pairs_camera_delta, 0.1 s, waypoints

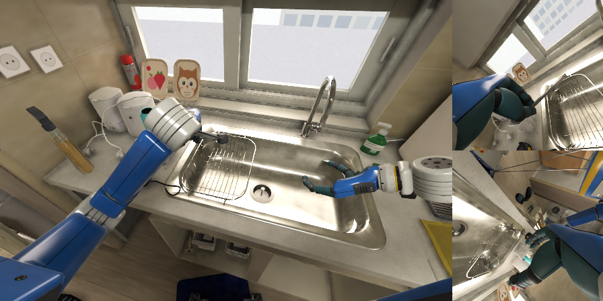R 274 65 522, -30 -30 90, -83 55 -9, 76, tips 15 2 125, 21 92 126, 4 93 126. L -86 -39 530, -1 50 87, 9 86 -49, 0, tips 15 -39 124, 20 -52 125, 5 -52 125. Base. Head 0 45. Camera 1596, -1 -70 -71

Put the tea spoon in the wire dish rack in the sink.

R: position x=+5 y=+0 z=+5 rotation rx=+0.2 ry=+0.1 rz=+0.6 grip=+1 thumb thumb_x=-1 thumb_y=+0 thumb_z=+0 index index_x=+0 index_y=+0 index_z=+0 middle middle_x=+0 middle_y=+0 middle_z=+0 | L: position x=+7 y=-1 z=+1 rotation rx=+0.1 ry=+0.2 rz=+0.6 thumb thumb_x=+3 thumb_y=-20 thumb_z=-8 index index_x=+0 index_y=+12 index_z=-6 middle middle_x=+0 middle_y=+8 middle_z=-4 | base forward=+0 left=+0 turn_left=+0.0 | head pan=+0.4 tilt=+0.0
